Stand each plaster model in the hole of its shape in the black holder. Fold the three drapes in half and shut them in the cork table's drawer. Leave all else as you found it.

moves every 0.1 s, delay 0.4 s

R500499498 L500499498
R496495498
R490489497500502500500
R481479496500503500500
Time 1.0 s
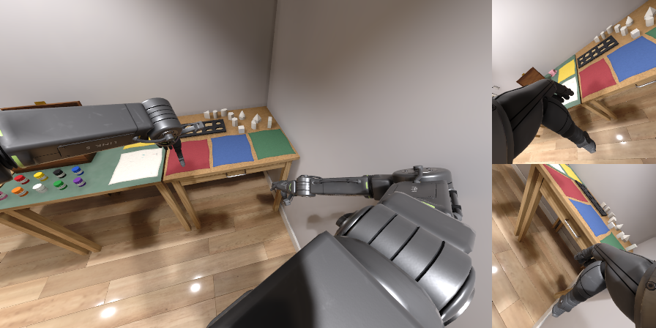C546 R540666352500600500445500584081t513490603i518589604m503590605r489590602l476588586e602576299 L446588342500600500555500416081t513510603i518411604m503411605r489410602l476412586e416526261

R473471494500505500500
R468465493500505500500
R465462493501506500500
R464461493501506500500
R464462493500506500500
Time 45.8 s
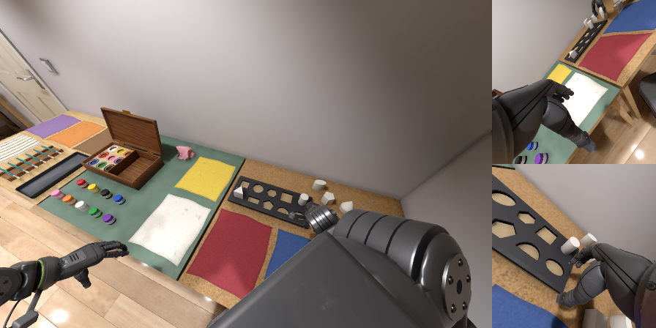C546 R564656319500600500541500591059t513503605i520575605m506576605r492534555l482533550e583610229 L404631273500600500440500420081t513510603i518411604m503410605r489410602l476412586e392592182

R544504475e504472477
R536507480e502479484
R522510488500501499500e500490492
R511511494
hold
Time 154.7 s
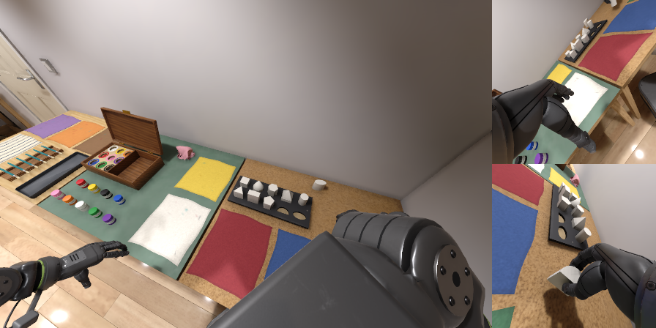C546 R597659312500600500443500582021t513521604i520555605m505555605r491535547l482535543e594599226 L404631273500600500440500420081t513510603i518411604m503410605r489410602l476412586e392592182

R474499513501521500500
R470499515500521500500e472521503
R466499517500520500500e477518507
R460499520500520500500e480518512
R456499522500519500500e479519516
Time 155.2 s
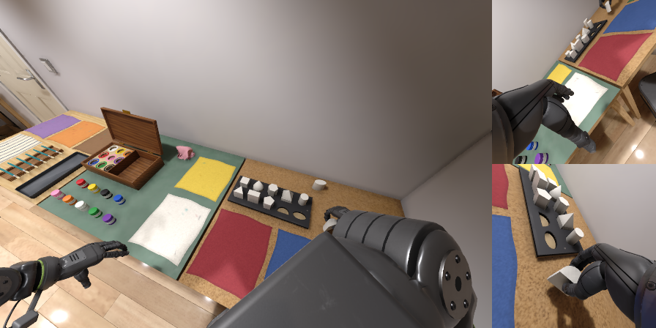C546 R586659317499600500471500596021t513521604i520555605m505555605r491535547l482535543e585605223 L404631273500600500440500420081t513510603i518411604m503410605r489410602l476412586e392592182

R453499523500519500500e476521521
R453499523500519500500e476521524
R453499524501519500500e476520528
R453499524501519500500e477519531
R456500522501517500500e480516533
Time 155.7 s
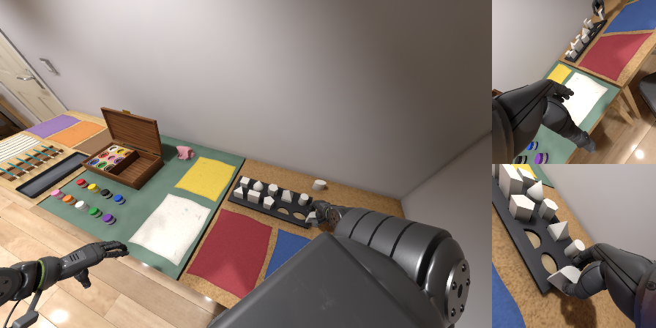C546 R572659324499600500498500600021t513521604i520555605m505555605r491535547l482535543e574614227 L404631273500600500440500420081t513510603i518411604m503410605r489410602l476412586e392592182

R461502520500515500500e485512532
R474505513500510500500e495506523
R487507506e503502514
R497506501e506500505
Re504499502
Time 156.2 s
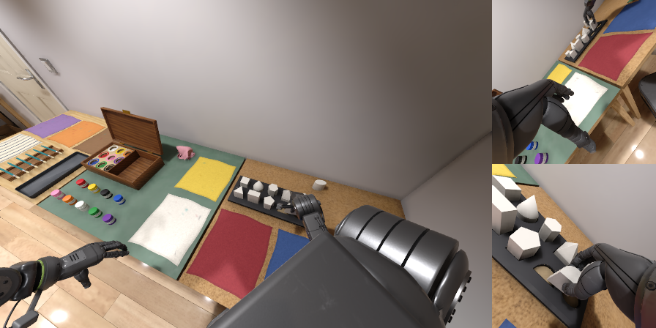C546 R550659335500600500528500596021t513521604i520555605m505555605r491535547l482535543e564622239 L404631273500600500440500420081t513510603i518411604m503410605r489410602l476412586e392592182

hold
hold
hold
hold
hold
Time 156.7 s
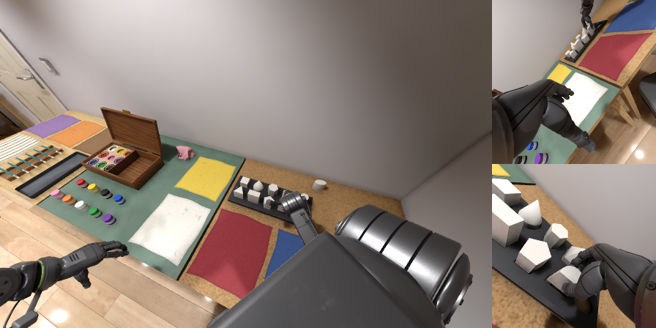C546 R545661338500600500534500594021t513521604i520555605m505555605r491535547l482535543e564624245 L404631272500600500440500420081t513510603i518411604m503410605r489410602l476412586e392592182

hold
hold
hold
R502500499
hold
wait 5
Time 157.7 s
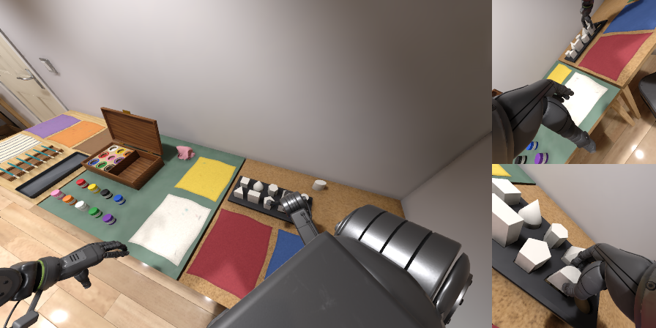C546 R545662338500600500534500594021t513521604i520555605m505555605r491535547l482535543e564624245 L404632272500600500440500420081t513510603i518411604m503410605r489410602l476412586e392592182

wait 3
R501500500500501500500e503500502
Re506499504
R501501501e510498505
R501502500e511497505
R501503500e511497505
R501504499e511497504
R501505499e511497504
R500506499e510497504
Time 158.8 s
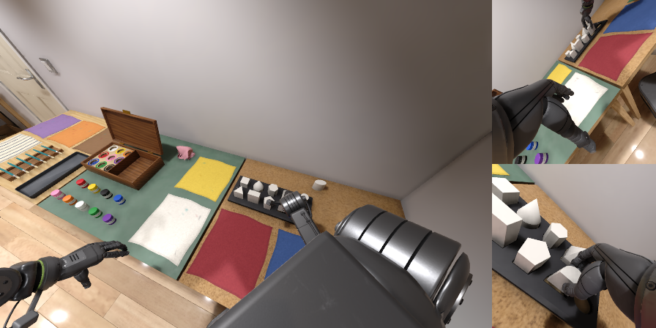C546 R545662338500600500535500594021t513521604i520555605m505555605r491535547l482535543e566624246 L404632272500600500440500420081t513510603i518411604m503410605r489410602l476412586e392592182

R500506500e507498503
R501505500e503499502
Re501500501
hold
R500500499
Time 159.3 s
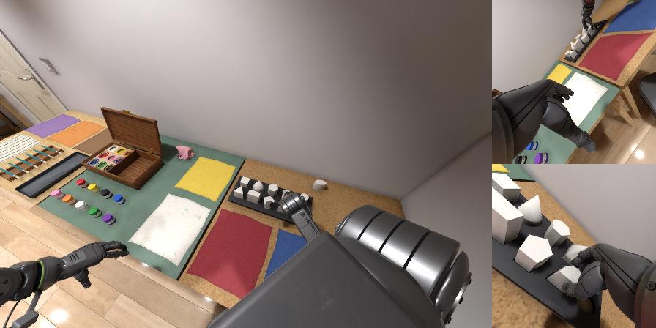C546 R545664338500600500535500594021t513521604i520555605m505555605r491535547l482535543e570622247 L404631272500600500440500420081t513510603i518411604m503410605r489410602l476412586e392592182

Rt500515496i500495499r500501500
hold
hold
hold
Rt500507498i500497499m500496499
Rt501500500i499500500m500499500
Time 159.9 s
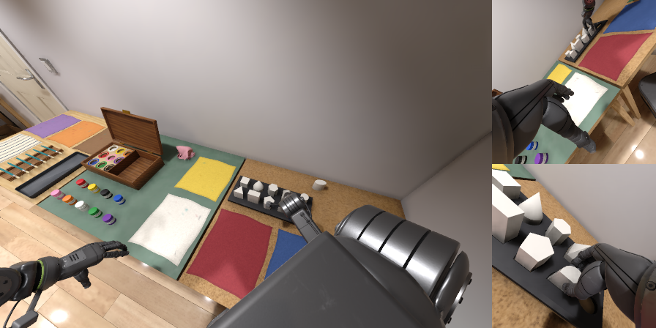C546 R545665338500600500535500594021t513521604i520555605m505555605r491535547l482535543e571622248 L404631272500600500440500420081t513510603i518411604m503410605r489410602l476412586e392592182

Rt500499500i500501500m500501500
Rt500499500i500502500m500502500
Rt500499500i500503500m500502500
Rt500498500i500503500m500503500
Rt500493500i500508500m500509500r500498502l500500502
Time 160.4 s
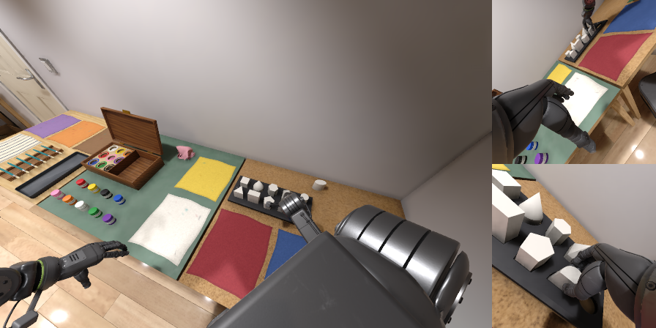C546 R545665338500600500535500594023t513520604i520556605m505556605r491536547l482535543e571622248 L404631272500600500440500420081t513510603i518411604m503410605r489410602l476412586e392592182

Rr500497503l500499503
Rr500499505l501498505
Rr500500504
Rr500500503l500500502
Rl500500501
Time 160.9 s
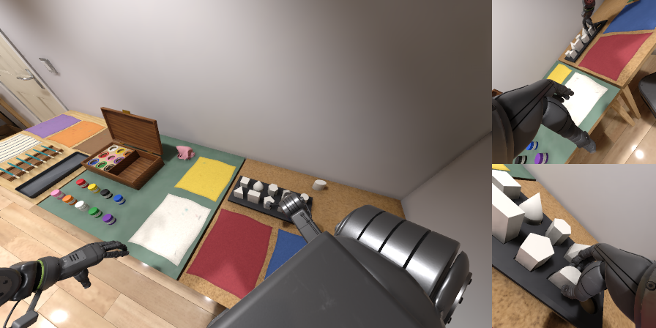C546 R545665338500600500535500594032t513517604i520561605m505561605r491535548l482535543e571622248 L404631272500600500440500420081t513510603i518411604m503410605r489410602l476412586e392592182

Rr500500502l500500501
hold
Rl500500501
Rr500500501
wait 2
R501494499t500495500i500506500m500505500l501500501
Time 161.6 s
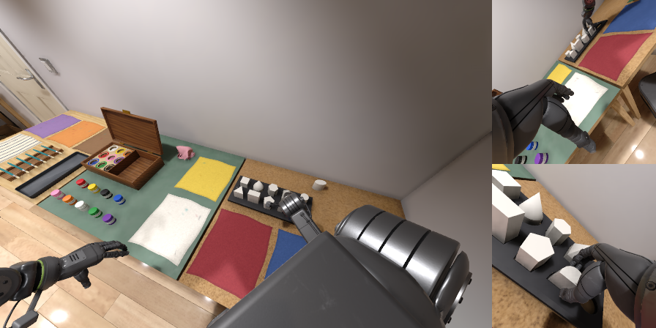C546 R545665338500600500535500594041t513512604i520566605m505566605r491534555l482533549e571622248 L404631272500600500440500420081t513510603i518411604m503410605r489410602l476412586e392592182

R501487499m500506500
R501478499
R503472501t500498500
R511473507
R522477514500498500500
R535486522500496500500e525489517
R544493528500495500500e530486519
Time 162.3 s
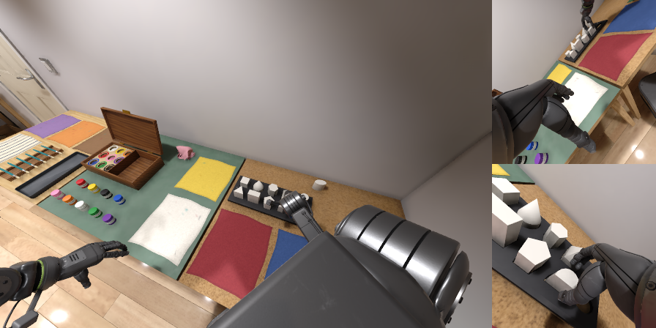C546 R545661338500600500535500594052t513508604i520571605m506572605r492534555l482533550e572622248 L404631272500600500440500420081t513510603i518411604m503410605r489410602l476412586e392592182

R549498531500495500500
R551499532500495500500
R551499532501495500500
R551498532501494500500
R551499532501494500500
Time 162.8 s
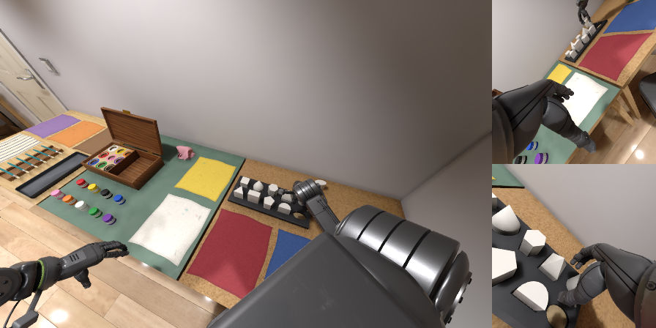C546 R557654346500600500531500595052t513507604i520571605m505572605r492534555l482533550e579619253 L404631272500600500440500420081t513510603i518411604m503410605r489410602l476412586e392592182

R552499532501494500500
R551499533501495500500
R549500531501495499500
R539507525
R527515516500497499500
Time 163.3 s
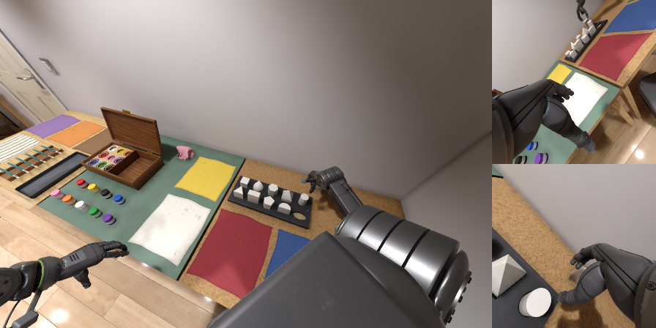C546 R578654360499600500522501598053t513507604i520571605m505572605r492534555l482533550e590612263 L404631272500600500440500420081t513510603i518411604m503410605r489410602l476412586e392592182

R514518507
R505517502
R501510499
R499505499
hold
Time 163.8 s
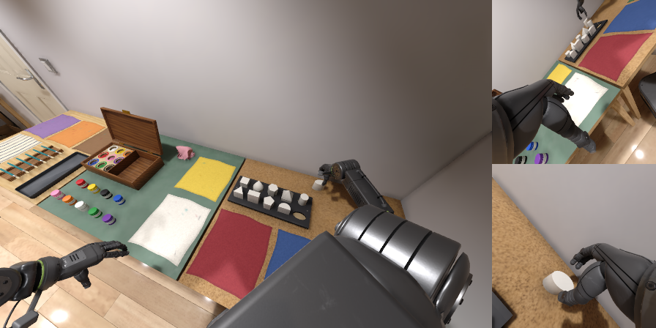C546 R595657371499600500516501599053t513507604i520571605m505572605r492534555l482533550e595605273 L404631272500600500440500420081t513510603i518411604m503410605r489410602l476412586e392592182

R500500499
hold
hold
hold
hold
hold
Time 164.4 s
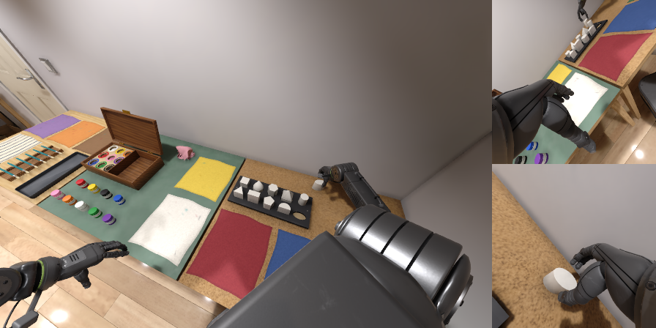C546 R596660372500600500516500599053t513507604i520571605m505572605r492534555l482533550e594605275 L404631272500600500440500420081t513510603i518411604m503410605r489410602l476412586e392592182

hold
hold
R500503499
R500506499
R500512499501499500500
R499515500
R499515500
R499512500500499500500
R500507499500499500500
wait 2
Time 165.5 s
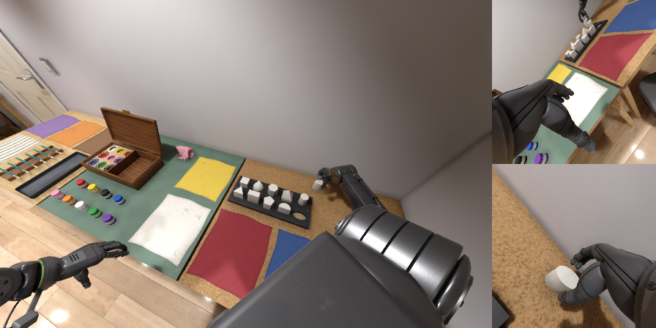C546 R596664372500600500515500599053t513507604i520571605m505572605r492534555l482533550e593606275 L404631272500600500440500420081t513510603i518411604m503410605r489410602l476412586e392592182

hold
hold
hold
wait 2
Rt500506500i500494500m500495500
hold
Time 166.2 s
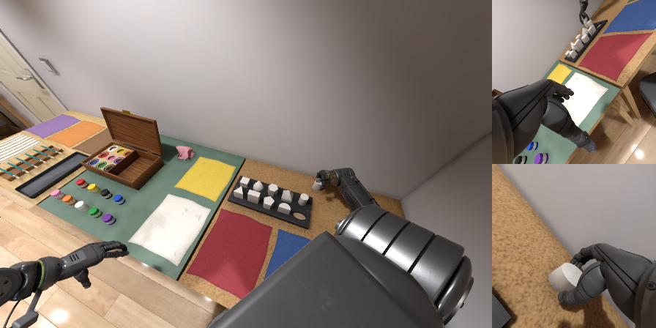C546 R596667372500600500514500599053t513507604i520571605m505572605r492534555l482533550e592607276 L404631272500600500440500420081t513510603i518411604m503410605r489410602l476412586e392592182

Ri500494500m500495500
Rt500504500i500495500m500495500
Rt500504500i500495500m500495500
Rt500504500i500495500m500495500
Rt500504500i500495500m500495500
Rt500504500i500496500m500495500
Rt500504500i500495500m500495500
